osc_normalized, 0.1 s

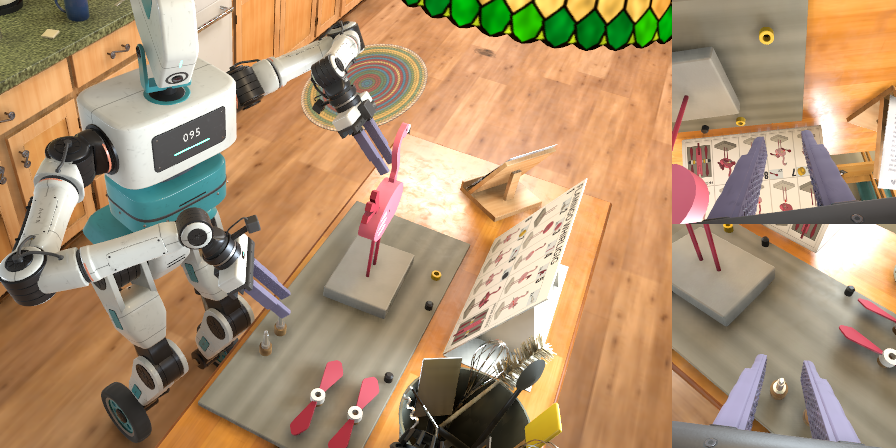R 541 -94 106, 45 46 -76, 71 -70 0, 40. L 454 334 199, 64 20 -74, -32 95 -2, 40. Base. Camera 1179 -774 1148, -46 60 -66, 74 67 9

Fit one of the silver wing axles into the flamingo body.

[0.001, 0.000, -0.041, 0.000, 0.000, 0.008, 0.38, 0.000, 0.000, 0.000, 0.000, 0.000, 0.000, 0.37, 0.000, 0.000, 0.000]
